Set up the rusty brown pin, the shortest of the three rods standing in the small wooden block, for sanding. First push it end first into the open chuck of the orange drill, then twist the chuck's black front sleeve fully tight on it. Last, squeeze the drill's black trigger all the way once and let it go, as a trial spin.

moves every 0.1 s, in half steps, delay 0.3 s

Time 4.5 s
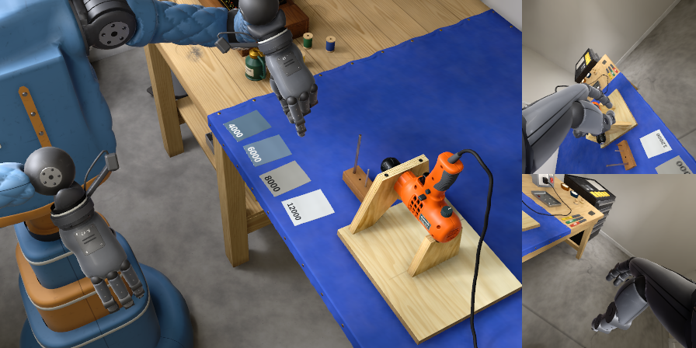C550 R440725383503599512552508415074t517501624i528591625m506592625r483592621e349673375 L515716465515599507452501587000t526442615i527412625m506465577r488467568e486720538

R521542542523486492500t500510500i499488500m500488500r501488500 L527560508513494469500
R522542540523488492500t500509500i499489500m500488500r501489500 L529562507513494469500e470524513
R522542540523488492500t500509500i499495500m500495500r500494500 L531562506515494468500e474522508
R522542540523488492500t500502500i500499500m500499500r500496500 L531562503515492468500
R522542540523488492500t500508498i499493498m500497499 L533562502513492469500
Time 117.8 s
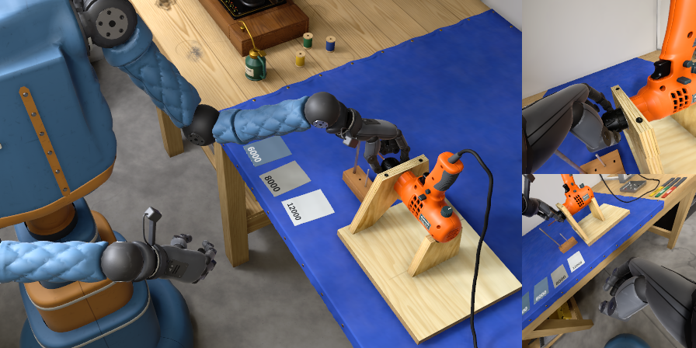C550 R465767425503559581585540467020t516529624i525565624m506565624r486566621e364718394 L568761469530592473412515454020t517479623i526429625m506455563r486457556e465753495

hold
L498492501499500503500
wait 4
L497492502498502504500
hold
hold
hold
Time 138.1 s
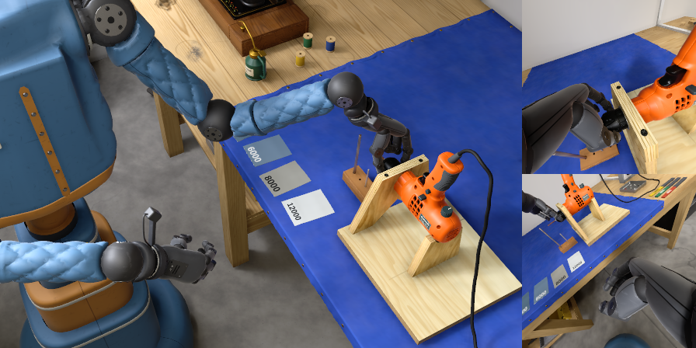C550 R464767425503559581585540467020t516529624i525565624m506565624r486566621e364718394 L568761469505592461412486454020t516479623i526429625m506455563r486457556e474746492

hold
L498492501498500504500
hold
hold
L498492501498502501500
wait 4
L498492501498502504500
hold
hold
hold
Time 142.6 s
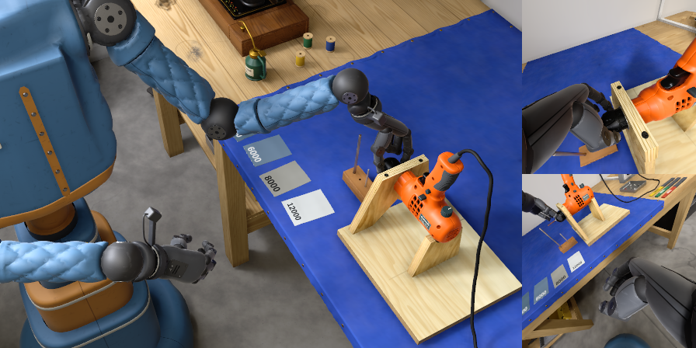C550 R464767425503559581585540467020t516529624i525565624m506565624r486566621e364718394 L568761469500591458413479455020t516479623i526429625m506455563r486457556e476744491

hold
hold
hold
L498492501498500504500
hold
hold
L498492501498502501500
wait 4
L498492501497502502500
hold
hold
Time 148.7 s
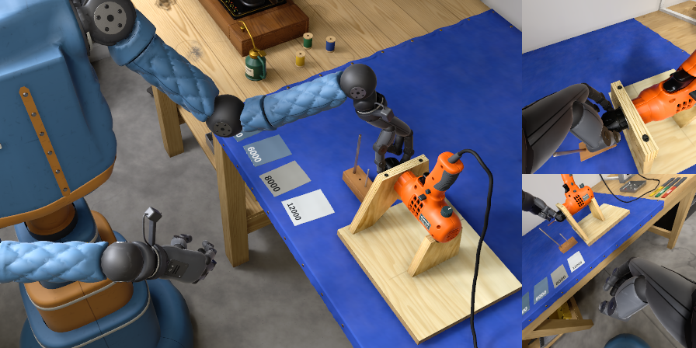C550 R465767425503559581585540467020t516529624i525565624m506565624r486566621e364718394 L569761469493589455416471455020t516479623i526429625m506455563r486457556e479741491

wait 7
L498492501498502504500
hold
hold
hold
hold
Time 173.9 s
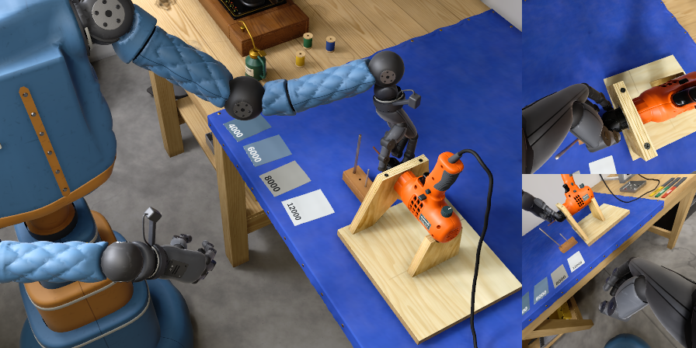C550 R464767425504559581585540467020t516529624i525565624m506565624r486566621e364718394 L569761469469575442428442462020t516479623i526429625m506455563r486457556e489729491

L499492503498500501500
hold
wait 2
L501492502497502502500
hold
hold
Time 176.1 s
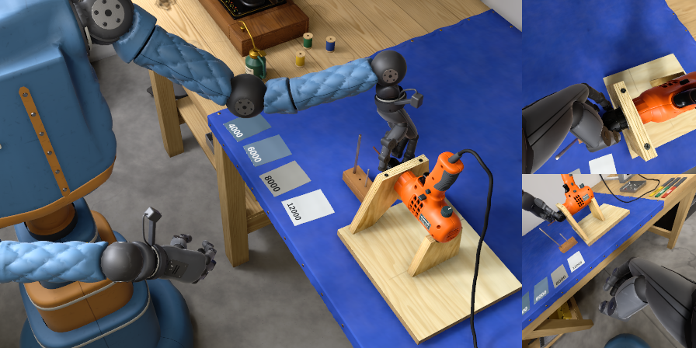C550 R464767425504559581585540467020t516529624i525565624m506565624r486566621e364718394 L569761469467574441430439463020t516479623i526429625m506455563r486457556e490727492

hold
L501492502497502502500
hold
hold
hold
hold
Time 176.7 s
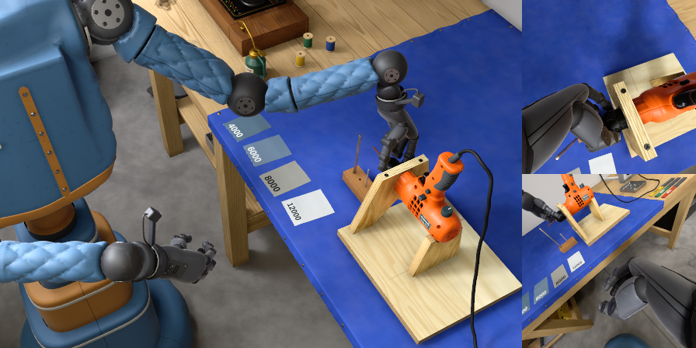C550 R464767425504559580585540467020t516529624i525565624m506565624r486566621e364718394 L569761469466573441431438463020t516479623i526429625m506455563r486457556e490727492

hold
hold
hold
L499492503497500502500
hold
L499492503498502501500
L499492503498502501500
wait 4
L499492503497502502500
hold
hold
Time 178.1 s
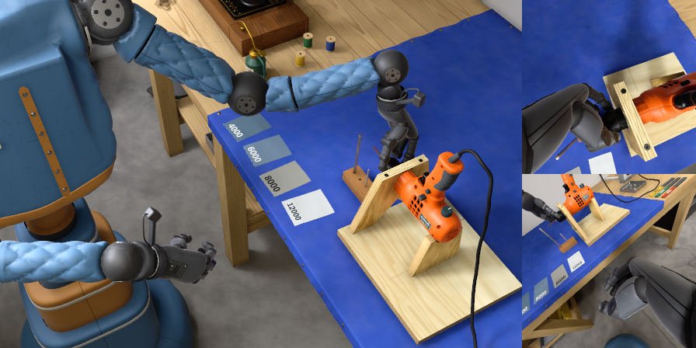C550 R464767425504559581585540467020t516529624i525565624m506565624r486566621e364718394 L569761469466572440431437463020t516479623i526429625m506455563r486457556e491726492

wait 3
L499492503497500502500
hold
hold
L501492502498502501500
hold
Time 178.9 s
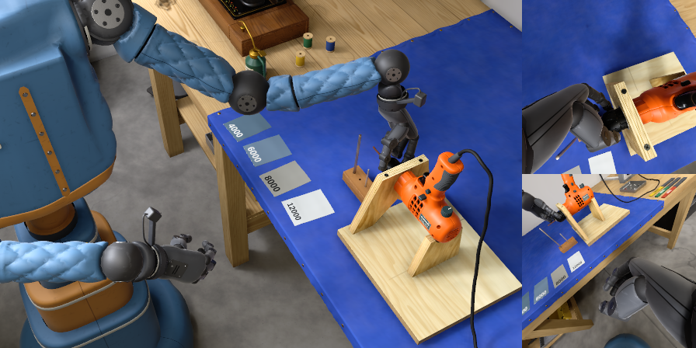C550 R464767425504559581585540467020t516529624i525565624m506565624r486566621e364718394 L569761469465572440432436464020t516479623i526429625m506455563r486457556e491726492

hold
hold
L499492503497500502500
hold
hold
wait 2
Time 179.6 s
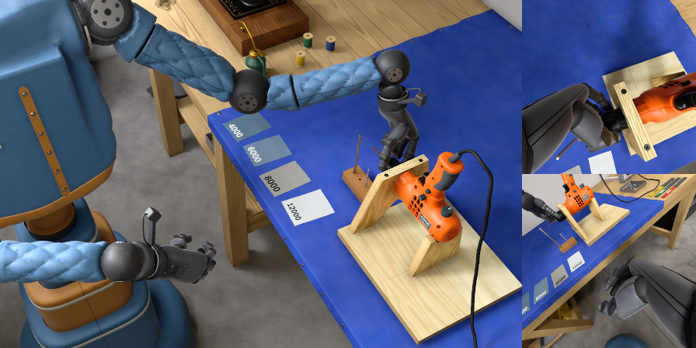C550 R464767425504559581585540467020t516529624i525565624m506565624r486566621e364718394 L569761469464571440432436464020t516479623i526429625m506455563r486457556e492725492

L499492503497502502500
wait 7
L499492503497502502500
hold
hold
hold
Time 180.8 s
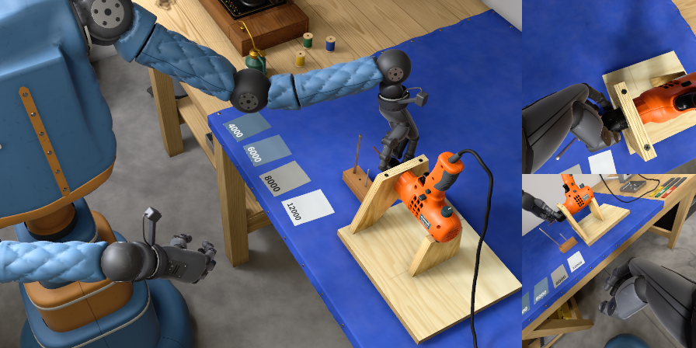C550 R464767425504559581585540467020t516529624i525565624m506565624r486566621e364718394 L569761469463570439433435464020t516479623i526429625m506455563r486457556e492725492

hold
hold
L499492503497500502500
hold
hold
L499492503498502501500
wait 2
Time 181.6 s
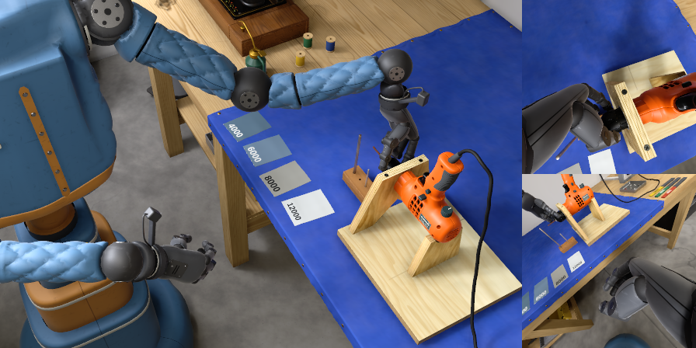C550 R464767425504559581585540467020t516529624i525565624m506565624r486566621e364718394 L569761469463569438434433465020t516479623i526429625m506455563r486457556e492724492

hold
hold
L499492503497500502500
hold
hold
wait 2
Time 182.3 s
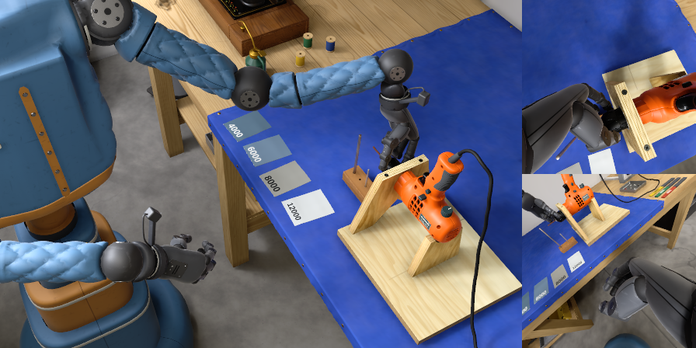C550 R464767425504559581585540467020t516529624i525565624m506565624r486566621e364718394 L569761469462569438435433465020t516479623i526429625m506455563r486457556e493723493

L501492502497502502500
hold
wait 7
L499492503497502502500
hold
hold
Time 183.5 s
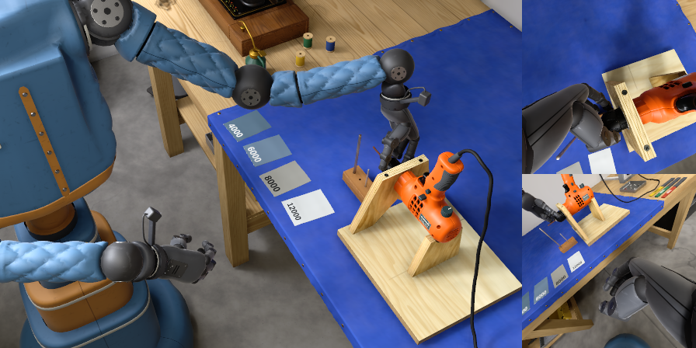C550 R464767425504559581585540467020t516529624i525565624m506565624r486566621e364718394 L569761469461568438435432465020t516479623i526429625m506455563r486457556e493722493

hold
hold
L499492503497500502500
hold
hold
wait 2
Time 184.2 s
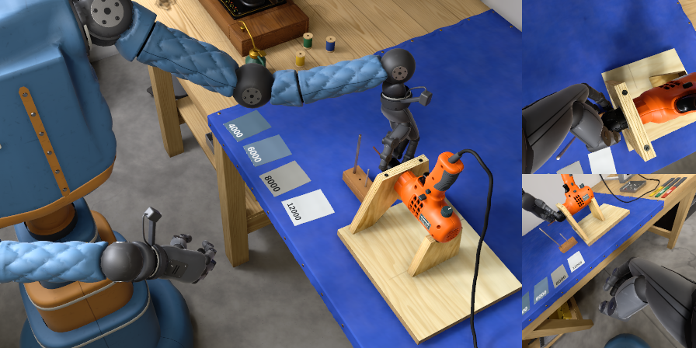C550 R464767425504559581585540467020t516529624i525565624m506565624r486566621e364718394 L569761469460567438436431466020t516479623i526429625m506455563r486457556e494722493

hold
hold
hold
L499492503497502502500
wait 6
L499492503497500502500
hold
hold
hold
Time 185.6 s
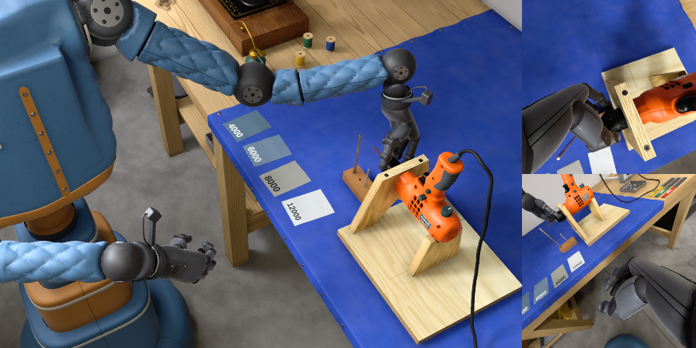C550 R464767425504559581585540467020t516529624i525565624m506565624r486566621e364718394 L569761469460567437437430466020t516479623i526429625m506455563r486457556e494721493

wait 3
L501492502497502502500
hold
L499492503
hold
hold
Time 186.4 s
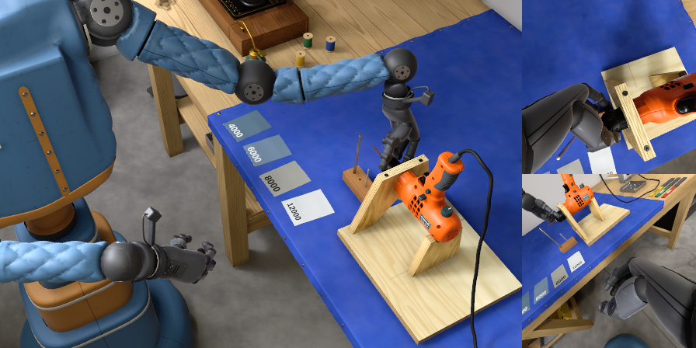C550 R464767425504559581585540467020t516529624i525565624m506565624r486566621e364718394 L569761469459566437438429467020t516479623i526429625m506455563r486457556e495720494

hold
hold
hold
L499492503497500502500
Lt510458482
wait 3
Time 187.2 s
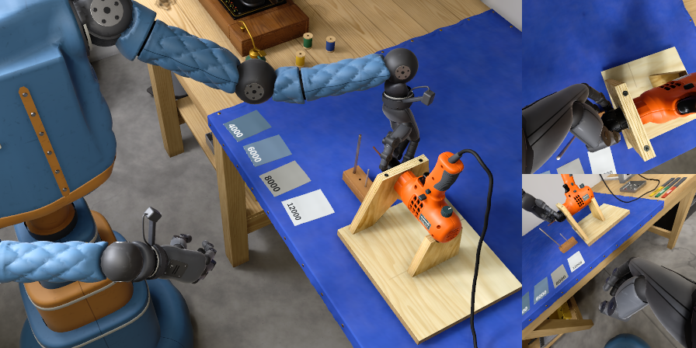C550 R464767425504559581585540467020t516529624i525565624m506565624r486566621e364718394 L569761469458565437438429467020t516479623i526429625m506455563r486457556e495719494

hold
hold
hold
L501492502497500502500
hold
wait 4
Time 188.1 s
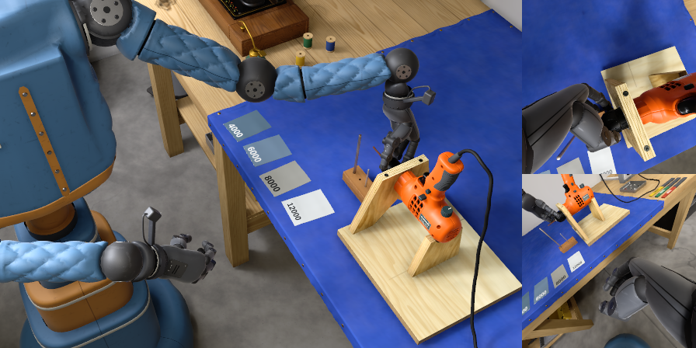C550 R464767425504559580585540467020t516529624i525565624m506565624r486566621e364718394 L569761469458564436439428468020t517479623i526429625m506455563r486457556e495719494

L501492502497502502500
hold
L499492503498500501500
hold
hold
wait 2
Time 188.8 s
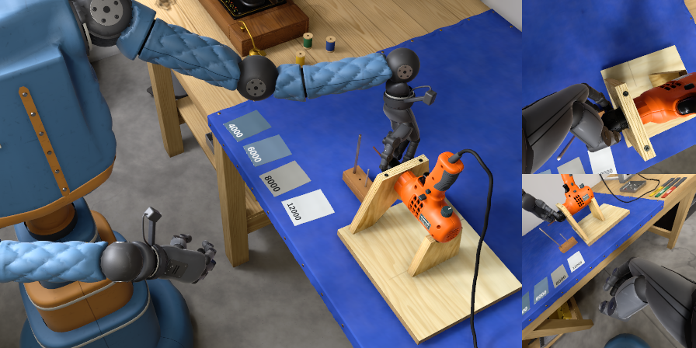C550 R464767425504559581585540467020t516529624i525565624m506565624r486566621e364718394 L569761469457564436440427468020t517479623i526429625m506455563r486457556e496718494

L501492502497500502500
hold
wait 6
L499492503497500502500
hold
hold
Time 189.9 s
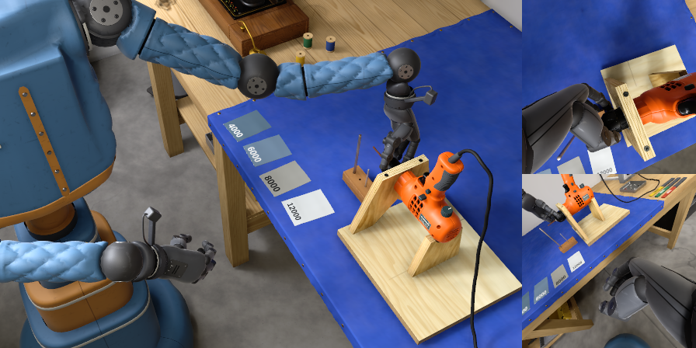C550 R464767425504559580585540467020t516529624i525565624m506565624r486566621e364718394 L569761469456563436440426468021t517479623i526429625m506455563r486457556e496717495

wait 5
L501492502497500502500
hold
hold
hold
hold
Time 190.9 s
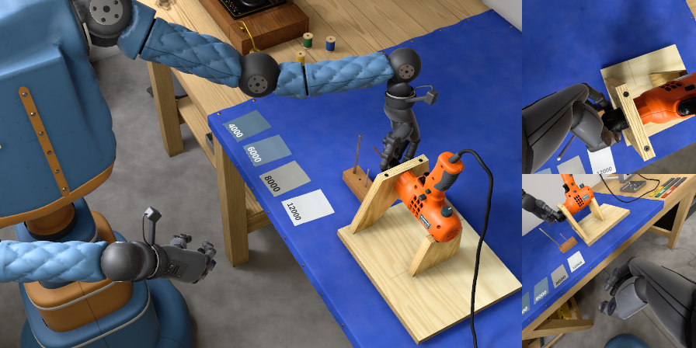C550 R464767425504559581585540467020t516529624i525565624m506565624r486566621e364718394 L569761469455562435441425469021t517479623i526429625m506455563r486457556e497715495

hold
hold
hold
L499492503497500502500
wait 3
Lt504477494i498520495
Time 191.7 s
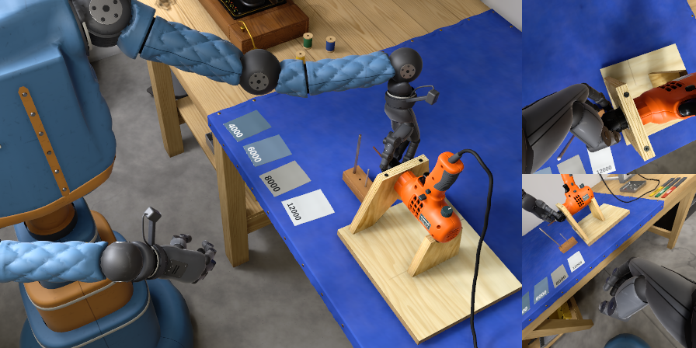C550 R464767425504559581585540467020t516529624i525565624m506565624r486566621e364718394 L569761469455561435442424469021t517479623i526429625m506455563r486457556e497715495

Lt500501500i500501500
Li500499500
Lt501501500i500499500
Lt501500500i500498500
Lt501501500i500498500
Lt501507499i501492499m500501504r500502504
Lt501508499i501492499m500500506r500503506
Lt500505500i500495500m500500506r500503507
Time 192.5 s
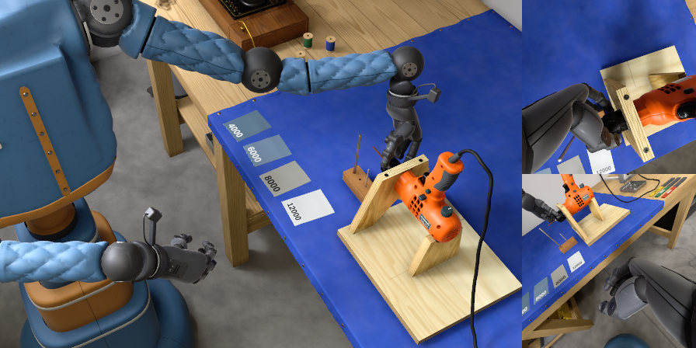C550 R465767425503559581585540467020t516529624i525565624m506565624r486566621e364718394 L570760470455560434442424470026t516483624i526426625m506455563r486457556e498713496

Lt500501500i500500501m500500506r500501506
Lt500498500i500502500m500500505r500500504
Lt500498500m500501504
Lr500500501
L496496501r500500501
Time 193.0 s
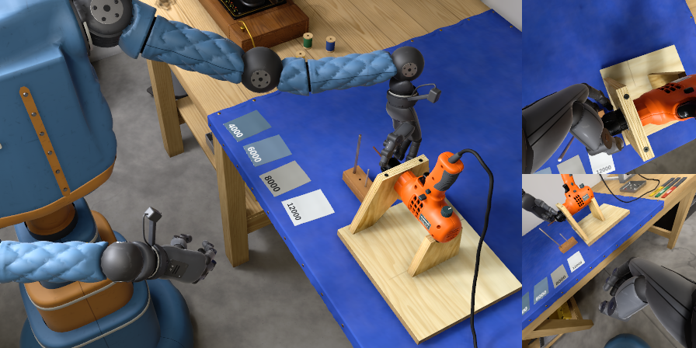C550 R465767425504559581585540467020t516529624i525565624m506565624r486566621e364718394 L569760469455560434442424470035t517489623i527419625m506456571r487460565e498713496

Lm500500501
hold
L496492505
L503484512
L509476521
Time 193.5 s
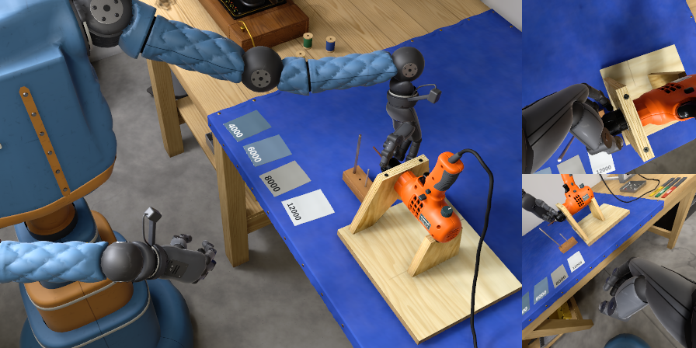C550 R464767425503559581585540467020t516529624i525565624m506565624r486566621e364718394 L570760469454560434443424470033t517488623i527420625m506456574r487460566e498713496

L512472526
L509474525500496500500
L503480519500490500500
L497482509499480498500
L495478503498472497500
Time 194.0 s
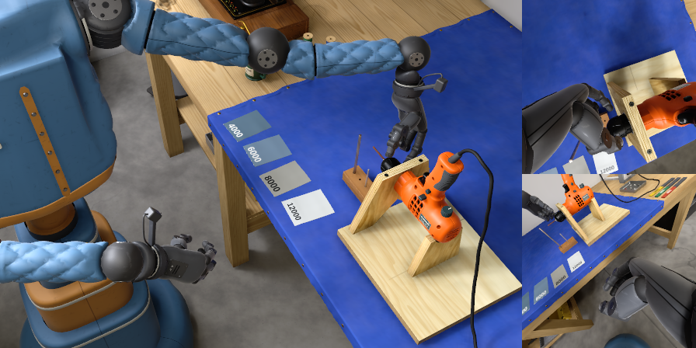C550 R465767425504559581585540467020t516529624i525565624m506565624r486566621e364718394 L573756474455560434443424470033t517488623i527420625m506456575r487460567e501704500

L493476500497468499500
L493472497496466501500
L490474492497464499500
L489474488497466499500
L489474483497466499500
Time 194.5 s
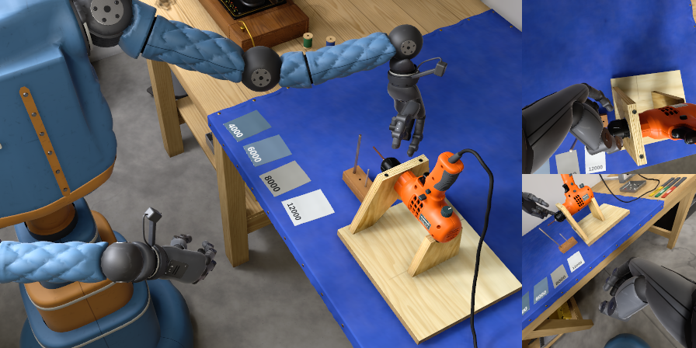C550 R464767424503559581585540467020t516529624i525565624m506565624r486566621e364718394 L574751475472559424451424458033t517488623i527420625m506456575r487460567e498714497

L489474481496466498500
L488474479496466498500
L489472476496466501500
L489472473496466501500
L488472472497466499500
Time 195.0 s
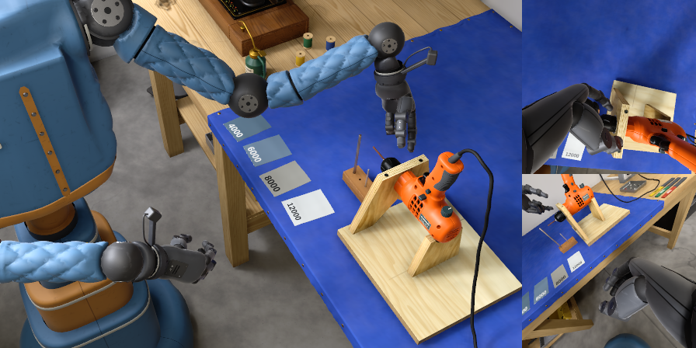C550 R464767425503559581585540467020t516529624i525565624m506565624r486566621e364718394 L574745471498557418464423447033t517488623i527420625m506456575r487460567e491724488

L488474467497466499500
L490474463497466499500
L494478466497472499500
L498486472499480498500
L499490481499490498500
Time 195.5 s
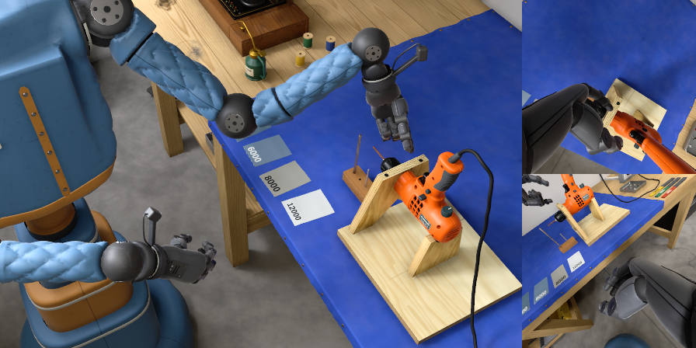C550 R464767425503559581585540467020t516529624i525565624m506565624r486566621e364718394 L572738462528554421485421441033t517488623i527420625m506456575r487460567e486727477

hold
hold
L497498502500500500500
hold
Lt506485501i501492500m500506500r500504502
Lt506477500
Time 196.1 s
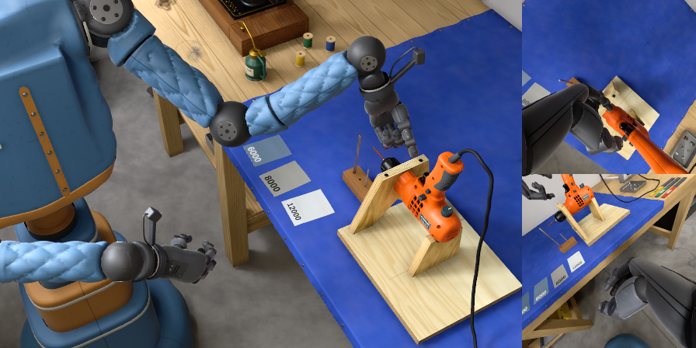C550 R465767425503559581585540467020t516529624i525565624m506565624r486566621e364718394 L573735457539553425492420440033t517488623i527420625m506456575r487460567e483727470

Lt507466492m500505501r500504502
Lt506462484i500498500m500503503r500503503
Lt505465479m500503504r500503504
Lt505470476m500502504r500502504
Lt504477478m500502504r500502504
Lt503484484r500502504
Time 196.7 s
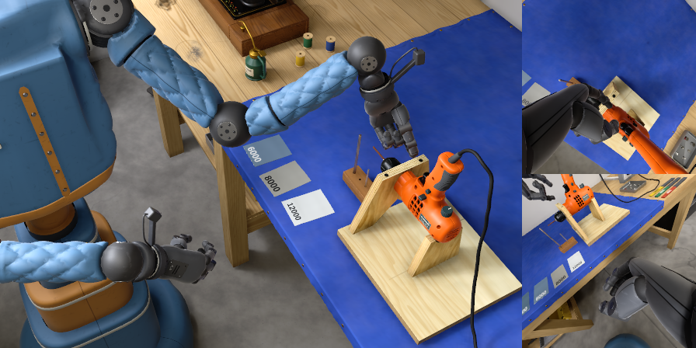C550 R464767425504559581585540467020t516529624i525565624m506565624r486566621e364718394 L573736457539553425493420440000t525454618i527413625m506463577r487465570e483727470

Lm500501502r500502504
Lr500501503
hold
hold
Lt501497496i500499500m500500501
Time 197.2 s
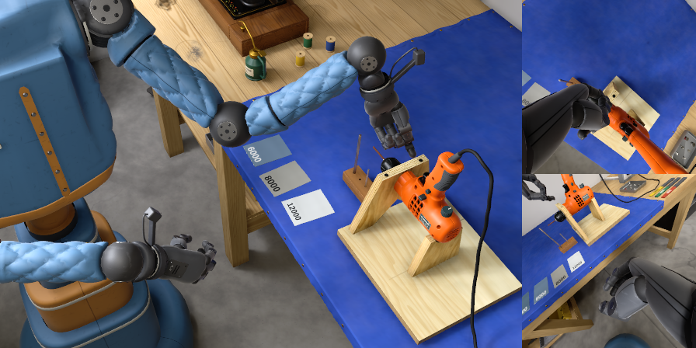C550 R464767424504559581585540467020t516529624i525565624m506565624r486566621e364718394 L573736457539553425493420440000t530421592i527410625m506466582r488468576e483727470

Lt508494497i501491499m500492518r500498507
Lt517489496i503467489m500458542r499479532
Lt522485492i505457478m500413536r495430542
Lt519483487i504464478m500392499r492404520
Lt511486486i502480483r492414491
Lt504491489i501490490m500455474
L498498501t500497496i500499499m500489490
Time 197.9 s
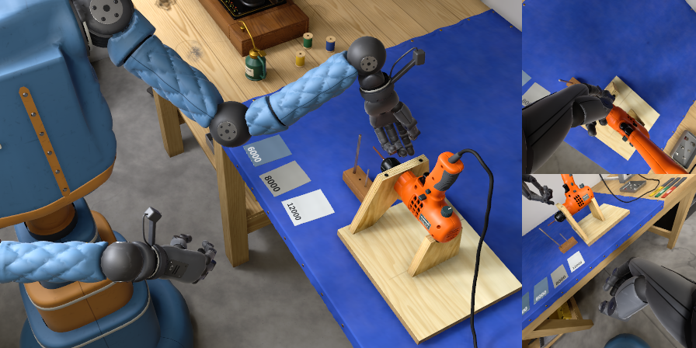C550 R464767424504559581585540467020t516529624i525565624m506565624r486566621e364718394 L573735457539553425493420440000t547412589i531379615m506427625r487447612e483727470

Lt501508504i497521518m500521514r501505503
Lt496522511i494555530m500569520r504542517
Lt486535511i492578524m500598489r508585499
Lt473544504i493573507m500581460r507585463
Lt472537497i496545497m500540457r504554452
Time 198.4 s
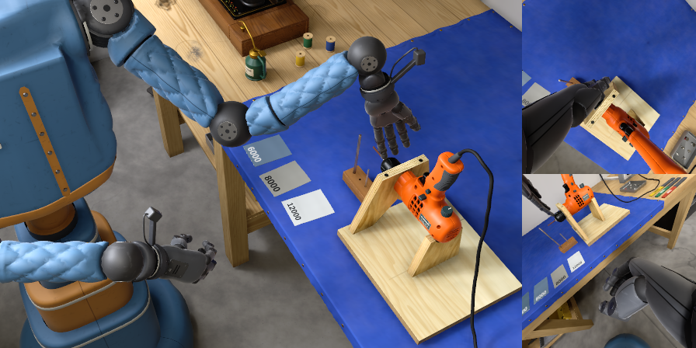C550 R465767425503559581585540467020t516529624i525565624m506565624r486566621e364718394 L573736457539553425493420440024t558399577i533363603m506354607r479363604e483727470

Lt479525494r501516466
Lt488513497i500502499m500502493
Lt490507495m500500495r500501494
Lt491504496m500500496r500500495
Lt491504495i501487505
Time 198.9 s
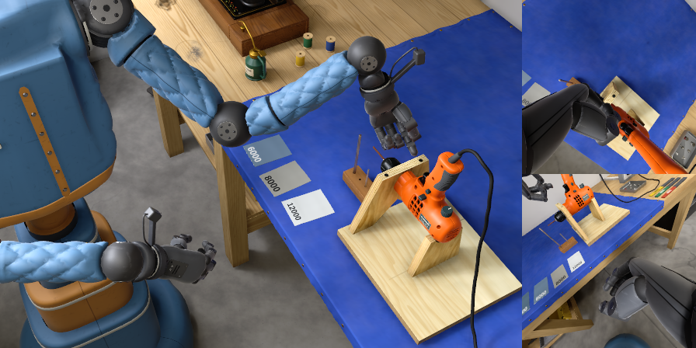C550 R464767425504559581585540467020t516529624i525565624m506565624r486566621e364718394 L573735457539553425493420440000t535449587i523459621m506456580r487460574e483727470

Lt492504496i501486506
Lt492505495i501485506
Lt492505496
Lt493506495
Li501483507
Lt494507496
Li501482507
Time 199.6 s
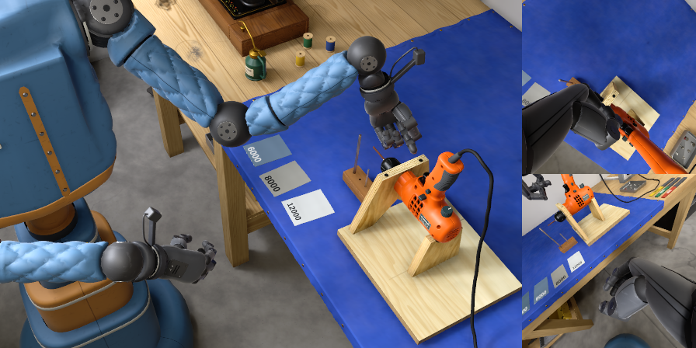C550 R464767425503559581585540467020t516529624i525565624m506565624r486566621e364718394 L573735457539553425493420440000t535454585i522466618m506456575r487460567e483727470

Lt494507496
hold
hold
hold
Lt494507495
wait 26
Lt495502498i501489505m500505500r500504501
Lt497491508i501490505m500506500r500504502
Lt497490508m500506500r500504502
Lt496489507i501491504m500504502r500503504
Lt496486501i501491503m500503504
Lt496485498i501491503m500502504r500502504
Lt496484496i501491502m500502504r500502504
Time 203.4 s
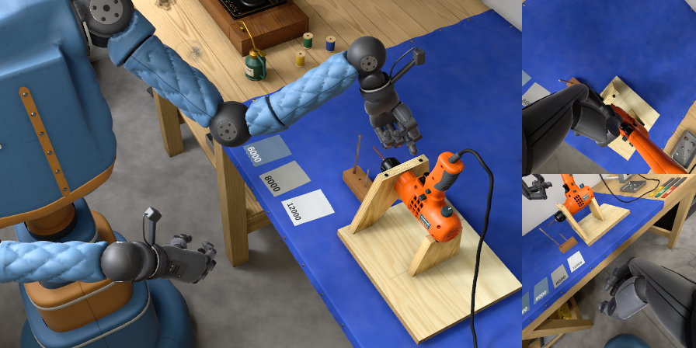C550 R464767425503559581585540467020t516529624i525565624m506565624r486566621e364718394 L573735457539553425493420440000t536448589i523457622m506462576r487464569e483727470

Lt496483493i501491502m500501504r500502504
Lt496483491i501492501r500502504
Lt496483490i501492501r500501503
Lt495485491i501492500
Lt495487491i501492500
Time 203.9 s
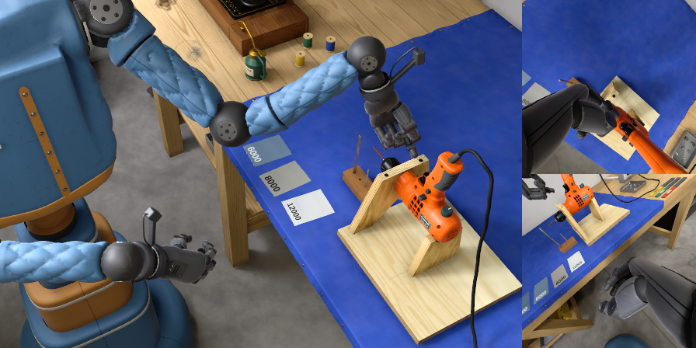C550 R464767425503559581585540467020t516529624i525565624m506565624r486566621e364718394 L573735457539553425493420440000t536437592i525440627m506465581r488467574e483727470

Lt495498504i501492500
Lt493499504i501492500
Lt493499504i501492500
Lt493500505i501492499
Li501492499
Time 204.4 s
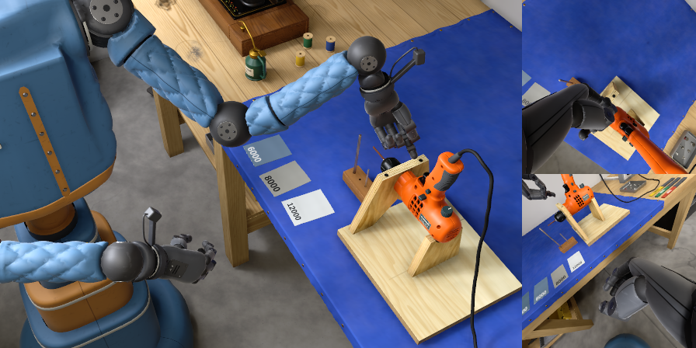C550 R464767425503559581585540467020t516529624i525565624m506565624r486566621e364718394 L573735457539553425493420440000t537428594i526423629m506466583r488469578e483727470

Li501492499
Lt493501505
Li501492499
Lt493501505
Li501492499
hold
Li501492499
hold
Lt495505509i501492499
Lt491514516
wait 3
Li501492499
hold
hold
Li501492499
hold
hold
Lt494490491i501491499
hold
Li501491499
Li501491499
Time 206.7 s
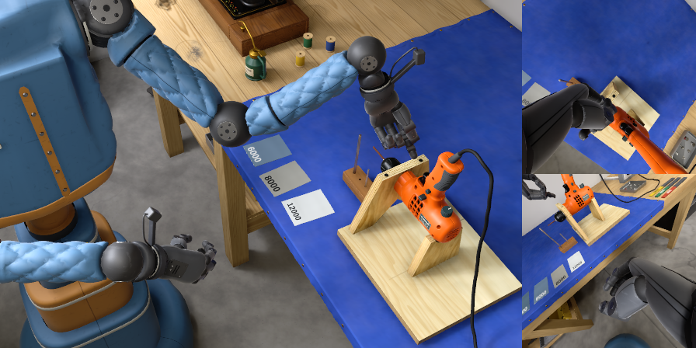C550 R464767425503559581585540467020t516529624i525565624m506565624r486566621e364718394 L573735457539553425493420440000t536428597i526419629m506466583r488469578e483727470

Li501490498
Li501489498
Li501486497
Li502483497
Li502483497
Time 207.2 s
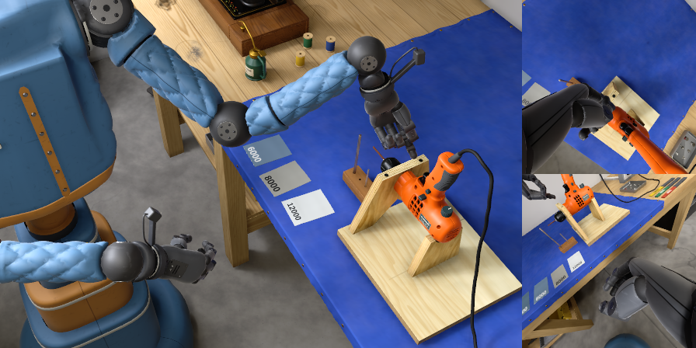C550 R464767425503559581585540467020t516529624i525565624m506565624r486566621e364718394 L573735457539553425493420440000t536422594i527415628m506466583r488469578e483727470

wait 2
Lt507508507i501492498
Lt509508507
Lt509507506
Lt509503501i501492498
Lt508500498
Lt508500498
